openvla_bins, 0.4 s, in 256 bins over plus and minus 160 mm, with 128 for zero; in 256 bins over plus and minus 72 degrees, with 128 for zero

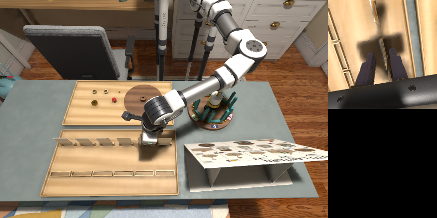R -75 113 641, -27 49 83, -1 -87 50, 25. Base. Camera 1509, 2 -51 -86

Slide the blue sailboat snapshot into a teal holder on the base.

128 134 139 128 128 128 59 128 128 128
